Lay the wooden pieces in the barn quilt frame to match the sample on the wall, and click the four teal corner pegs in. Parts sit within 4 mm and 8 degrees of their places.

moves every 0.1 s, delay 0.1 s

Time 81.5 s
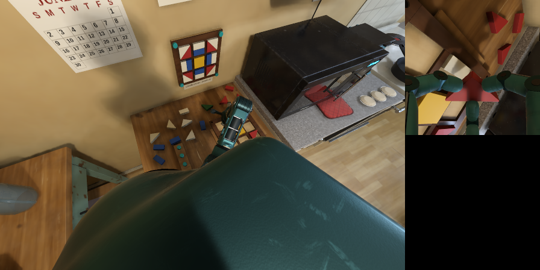C563 R544666358526578557578448534030t500477636i520511636m480512636e514635275 E454562

R499503481494529526500
R501503476491530525500
R502503472490530523500
R503504467488530521500
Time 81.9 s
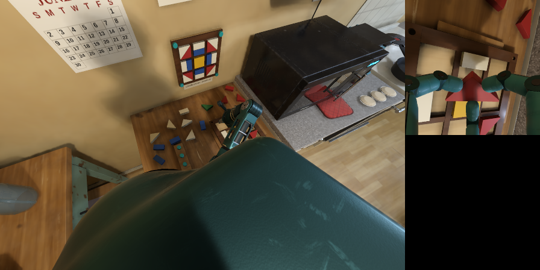C563 R543668349516590540599483499030t500477636i520511636m480512636e518635273 E454562

R505506463485531519500
R505507460483532516500
R504509459482533512500t500513491i482490486m518490488
R503509466485531508500t500510494i486492490m514492492
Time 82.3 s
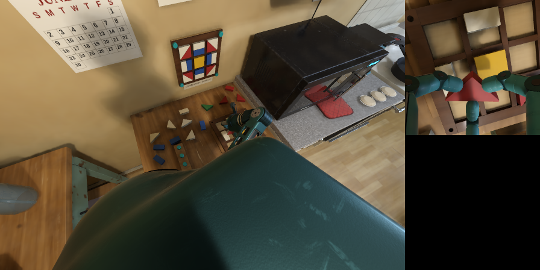C563 R544671333504599515590503456030t500477636i520511636m480512636e519637267 E454562

R503509476488529505500
R504507488493523503500t500511492i484491488m516491490
R505506497497517501500t500513491i482490486m518490487
R504504501500509500500t500512492i483490487m517491488
